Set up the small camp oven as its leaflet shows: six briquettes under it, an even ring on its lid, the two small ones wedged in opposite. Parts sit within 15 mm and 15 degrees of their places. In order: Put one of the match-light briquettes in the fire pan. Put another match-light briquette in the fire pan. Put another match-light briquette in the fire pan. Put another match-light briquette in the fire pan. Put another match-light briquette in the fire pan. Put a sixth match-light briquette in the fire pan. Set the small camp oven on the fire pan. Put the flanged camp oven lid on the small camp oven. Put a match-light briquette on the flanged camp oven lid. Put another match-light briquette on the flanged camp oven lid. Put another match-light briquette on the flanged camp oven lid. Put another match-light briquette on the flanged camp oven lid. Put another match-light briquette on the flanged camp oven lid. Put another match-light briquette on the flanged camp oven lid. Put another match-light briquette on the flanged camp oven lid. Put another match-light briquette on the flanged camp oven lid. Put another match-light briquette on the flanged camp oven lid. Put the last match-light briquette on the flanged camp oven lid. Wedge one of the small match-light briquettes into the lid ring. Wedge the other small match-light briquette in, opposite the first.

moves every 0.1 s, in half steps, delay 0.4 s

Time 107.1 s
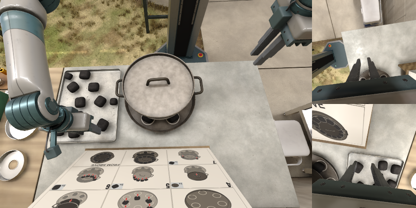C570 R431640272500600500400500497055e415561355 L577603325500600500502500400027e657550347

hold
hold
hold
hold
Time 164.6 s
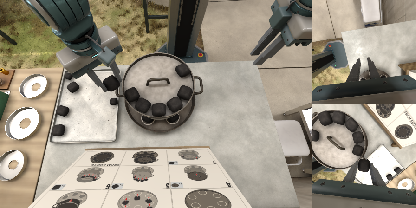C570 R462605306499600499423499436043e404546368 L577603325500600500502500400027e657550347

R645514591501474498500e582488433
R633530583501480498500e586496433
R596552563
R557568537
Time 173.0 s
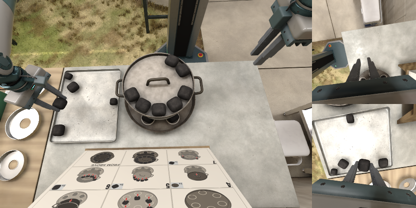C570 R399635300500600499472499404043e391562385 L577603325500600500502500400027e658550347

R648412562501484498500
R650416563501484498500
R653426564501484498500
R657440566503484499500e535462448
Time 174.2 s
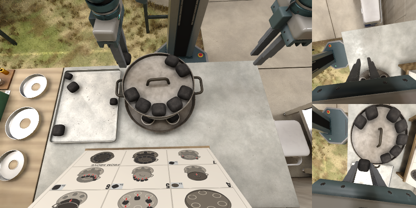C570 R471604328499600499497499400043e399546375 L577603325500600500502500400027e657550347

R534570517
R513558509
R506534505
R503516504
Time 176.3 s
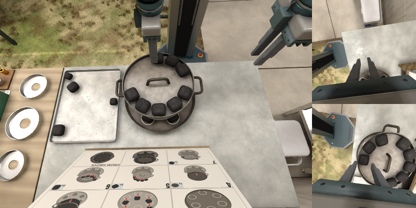C570 R491610337500600500504500400055e409546362 L577603325500600500502500400027e657550347

R335536481499458502500
R339552483499458502500e451538594
R342564482501458503500e462534582
R345572484498458504500e471528573
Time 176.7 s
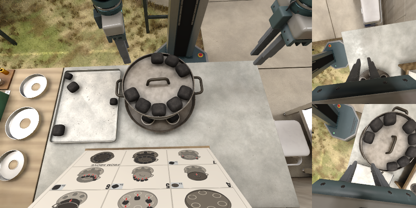C570 R465607334501600500521500402055e394550381 L577603325500600500502500400027e657550347

R348576483498458504500
R346576482498458504500
R349576481499460502500
R359586484499466502500
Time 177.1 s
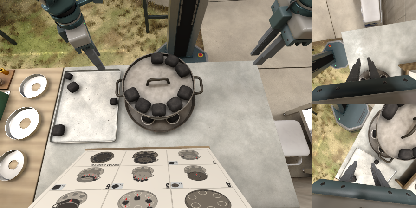C570 R439615331501600500543500410055e385556397 L577603325500600500502500400027e657550347

R374592485498472504500
R409590491496482503500
R445576493
R475552497
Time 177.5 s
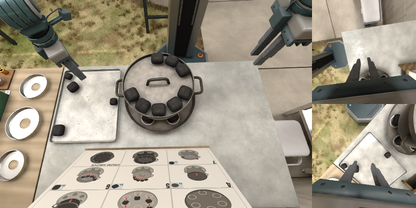C570 R415627328501600501563500422055e382561407 L577603325500600500502500400027e657551347

R492526498499498502500
hold
hold
hold
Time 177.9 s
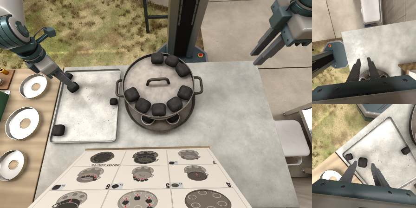C570 R398641326501600500572500430055e381564409 L577603325500600500502500400027e658551347

hold
R501518503
R501536503499498502500
R501546503
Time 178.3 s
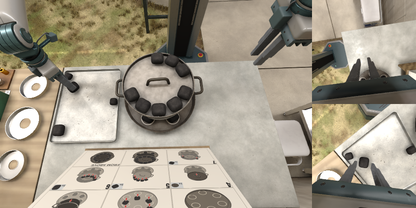C570 R396645326500600500572500431055e381565409 L577603325500600500502500400027e658551347

R502540501
R503526504
hold
hold
hold
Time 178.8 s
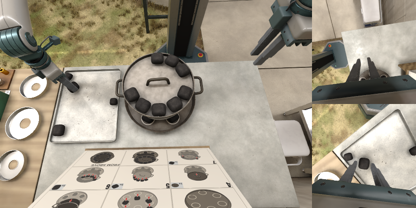C570 R396649326500600500573500431055e381566408 L577603325500600500502500400027e657551347

R502498501
hold
R502498501500500500486
hold
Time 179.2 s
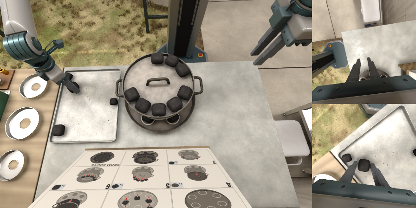C570 R396653326500600500573500432055e382566408 L577603325500600500502500400027e657551347

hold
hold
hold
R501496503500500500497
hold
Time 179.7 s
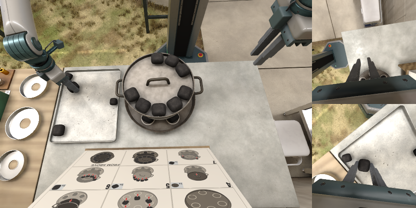C570 R396653326500600500573500431043e382566408 L577603325500600500502500400027e657551347

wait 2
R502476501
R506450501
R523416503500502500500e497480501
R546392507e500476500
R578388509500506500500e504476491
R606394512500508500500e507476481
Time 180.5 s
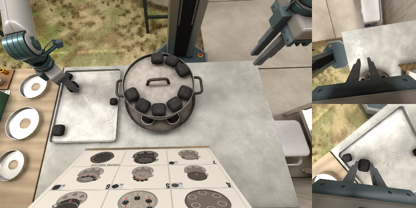C570 R396652326500600500573500431043e382566408 L577603325500600500502500400027e657551347

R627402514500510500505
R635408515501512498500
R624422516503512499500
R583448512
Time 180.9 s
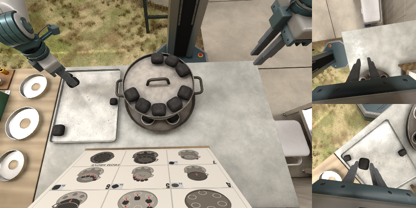C570 R404636327500600499571500430044e381563409 L577603325500600500502500400027e658550347

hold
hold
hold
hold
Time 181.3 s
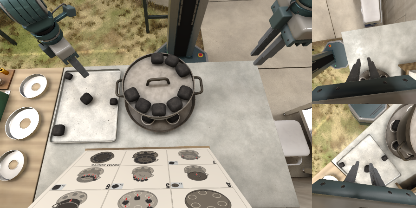C570 R424622329499600499567500426039e383560404 L577603325500600500502500400027e657551347

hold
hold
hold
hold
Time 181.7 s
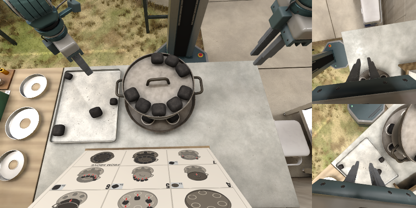C570 R427620329500600500566500425039e384559402 L577603325500600500502500400027e657550347

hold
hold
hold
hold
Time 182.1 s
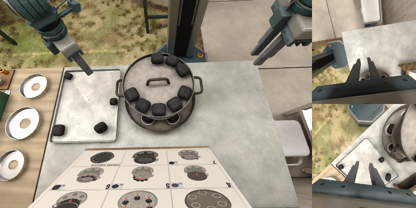C570 R427620329500600500566500425039e384559402 L577603325500600500502500400027e657550347

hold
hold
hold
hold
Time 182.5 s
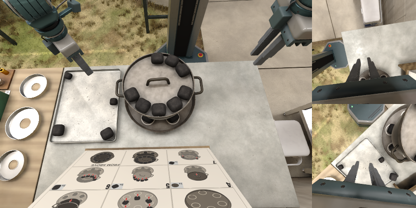C570 R427620329500600500566500425039e384559402 L577603325500600500502500400027e657550347

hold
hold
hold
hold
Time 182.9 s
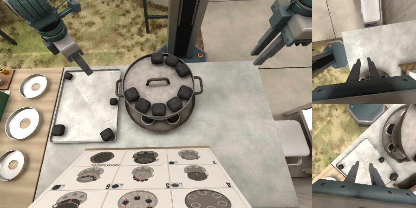C570 R427620329500600500566500425039e384559402 L577603325500600500502500400027e657550347

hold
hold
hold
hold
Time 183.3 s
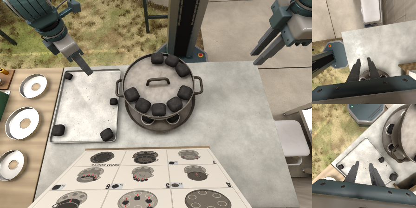C570 R427620329500600500566500425039e384559402 L577603325500600500502500400027e657550347

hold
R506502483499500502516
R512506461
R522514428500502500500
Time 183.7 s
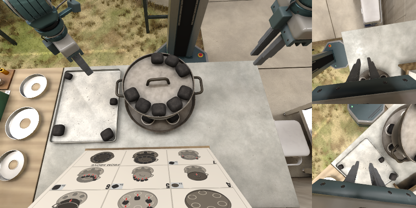C570 R427620329500600500566500425039e384559402 L577603325500600500502500400027e657550347

R532520400500504500500
R538526378500508500500
R541528366497510501500e566502381
R542528360497510501500e574502381
R542530360497510501500e584504379
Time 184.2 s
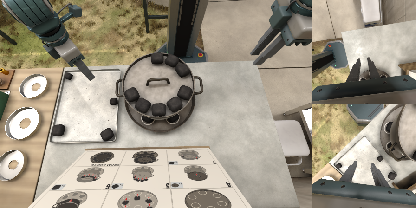C570 R428621324500600500566501425055e385559397 L577603325500600500502500400027e657550347

R540534359497510501500e591512382
R541542362497510501500e601516385
R537558375497508501500
R532570393497508501500
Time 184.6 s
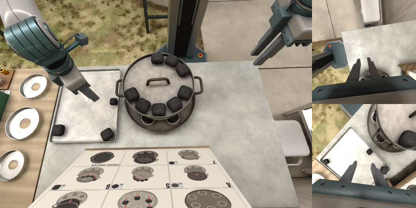C570 R434626303500600501562501422055e395559378 L577603324500600500502500400027e657550347

R521568426
R512562457
R504540482
hold
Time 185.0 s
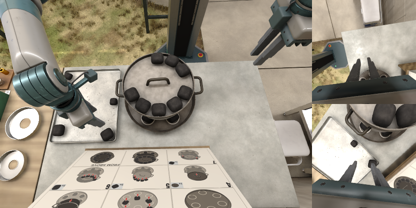C570 R441633281501600501558501419055e410561360 L577603325500600500502500400027e657551347

hold
R502500501
hold
hold
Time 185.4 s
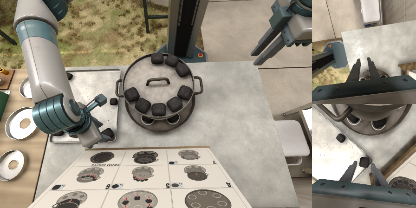C570 R443644271500600501556501417055e418566352 L577603325500600500502500400027e657551347

R501518503
R501536503499502502500
R501544503
R501540503
R501524503
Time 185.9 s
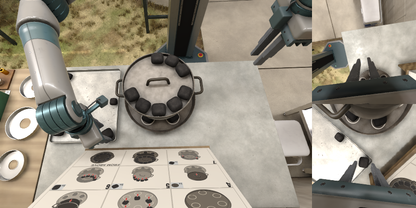C570 R443645271500600500556500417055e419567352 L577603325500600500502500400027e657551347

hold
hold
hold
hold
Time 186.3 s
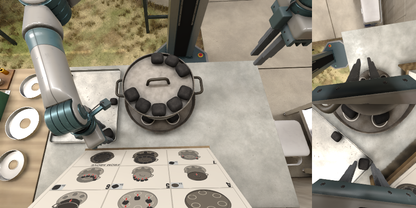C570 R443651271500600500555500417055e419570352 L577603325500600500502500400027e657551347

hold
R501500503
hold
hold
R501500503500500500486
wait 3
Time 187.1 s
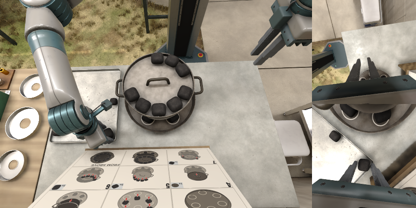C570 R443652271500600500555500417055e419571352 L577603325500600500502500400027e657551347

hold
R501500503500500500497
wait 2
R501474503
R502446505
R508402515
R517370529e483438512 Le498500499
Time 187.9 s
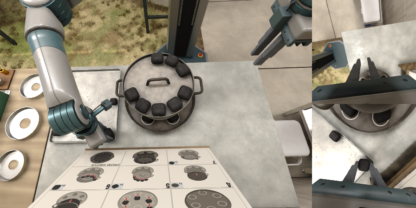C570 R443652271500600499555500417043e419571352 L577603325500600500502500400027e657551347

R530350548e476424522
R540346564
R546348578
R552356588
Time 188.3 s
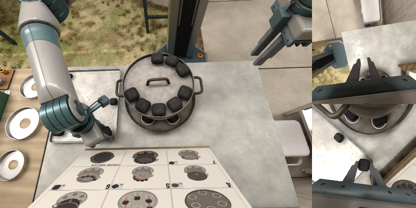C570 R443644272500600500555500417043e418568353 L577603324500600500502500400027e657551347

R562378604503502499500
R574404621e472458535
R584440637e472470533
R588468646e477478529
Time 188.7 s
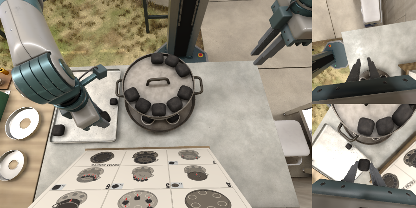C570 R450620281500600499555499417043e412556358 L577603325500600500502500400027e657551347

R592488652
R594498653
R593510651
R586526643
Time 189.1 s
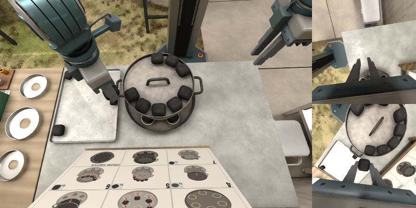C570 R461605300500600499555499416043e407549364 L577603325500600500502500400027e657551347

R563550607
R539570566e502524492
R520570532e502528492
R509558513
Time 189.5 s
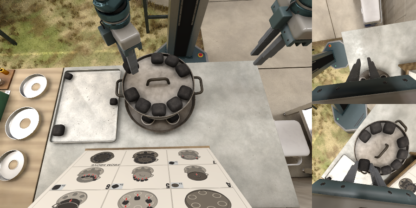C570 R476605323499600498555499416043e404547368 L577603325500600500502500400027e657551347

R505534507
hold
hold
hold
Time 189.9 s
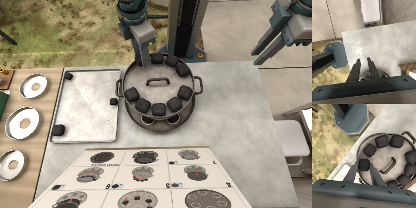C570 R482615334500600500555500416043e404550367 L577603325500600500502500400027e657551347

R501502503
hold
hold
R501498503
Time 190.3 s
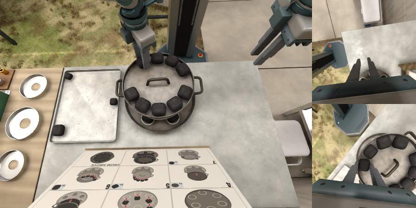C570 R482618334500600500555500416043e404552367 L577603325500600500502500400027e657551347

hold
hold
hold
R502498501500500500512
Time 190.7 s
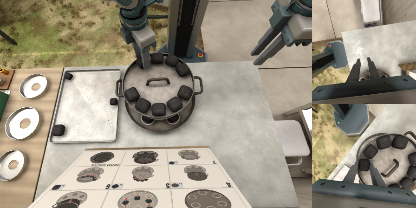C570 R482618334500600500555500416043e404552367 L577603325500600500502500400027e657551347

hold
hold
R501482503
R499462502
R474444485497506501500
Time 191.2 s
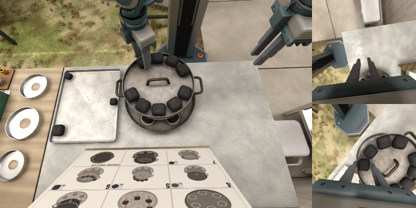C570 R482618334500600500555500416055e404552367 L577603325500600500502500400027e657551347

R442436465500516500500
R407448441500534500500
R382468426500556500500
R369488418500574500500e468506542
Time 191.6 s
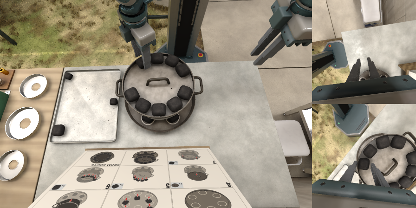C570 R482615334500600500555500416055e404551367 L577603325500600500502500400027e657551347

R364502415499590502500e473506536
R364514415499598502500
R365528416499602502500
R367542417498602504500
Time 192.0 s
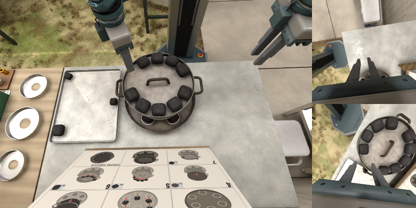C570 R468608325500600500536500407055e400550373 L577603325500600500502500400027e657551347

R369552418498602504500
R369558418498602504500
R371560418496604503500e511520478
R373562419496604503500e518516473
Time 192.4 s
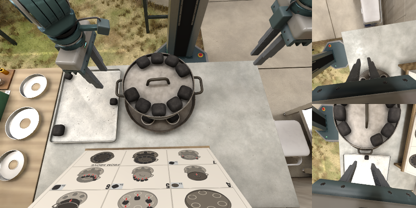C570 R446610311501600501484501401055e396551378 L577603325500600500502500400027e657551347

R373562419496604503500
R371564418498600504500
R373562418498598504500
R385568426498582504500
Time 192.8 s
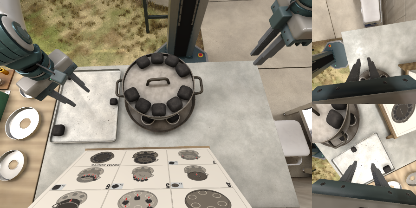C570 R425619297501600501433501425055e396555378 L577603325500600500502500400027e657551347

R399574434498564504500
R422576450498544504500
R449572468498526504500
R474556485
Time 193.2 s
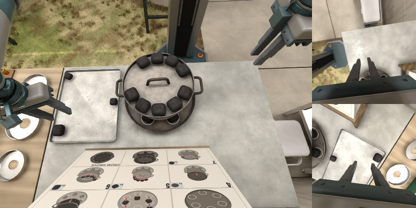C570 R404630284501600501404501472055e401559371 L577603325500600500502500400027e657551347

R489534495
R498516499496502503500
hold
hold
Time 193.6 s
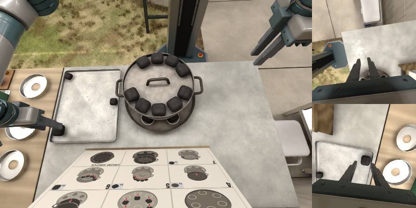C570 R392642276501600501400501496055e410566360 L577603324500600500502500400027e657551347

hold
hold
R501496503
R501498503
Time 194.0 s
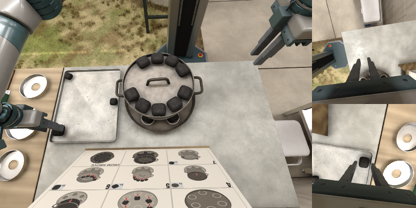C570 R391645276500600500400500497055e411568359 L577603325500600500502500400027e657551347

R501514503
R503532504
R503540504502502501500e523522480
R504536502e524518483
R504524502
hold
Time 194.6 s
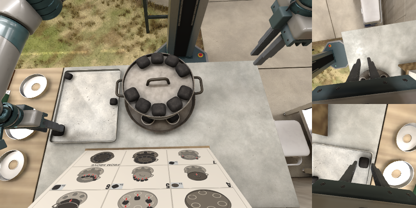C570 R391646275500600499400500497055e411569359 L577603325500600500502500400027e657551347

hold
hold
hold
R501498503498500499486
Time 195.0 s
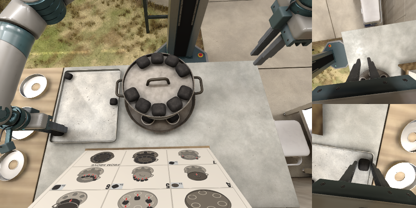C570 R391652275500600501400500498055e413571357 L577603325500600500502500400027e657551347

hold
hold
R503498504
R503498504500500500497
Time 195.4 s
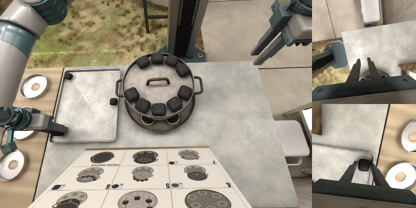C570 R391652275499600500400499498055e413572357 L577603325500600500502500400027e657551347

hold
hold
hold
R503474504
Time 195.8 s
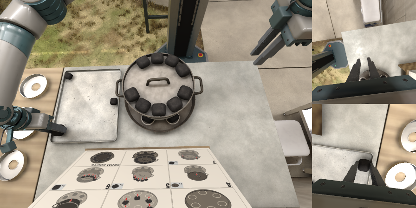C570 R391652275500600500400500498043e413572357 L577603325500600500502500400027e657551347

R506448505
R525412517500502500500
R549390531500504500500
R576390549500510500500e447440554
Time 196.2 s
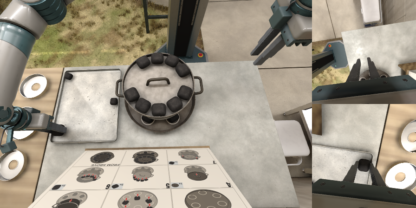C570 R391652275500600500400500498043e413571357 L577603325500600500502500400027e657551347

R599402562500514500500e448444561
R616414573501520498500
R627418578501522498500
R632418581501524498500
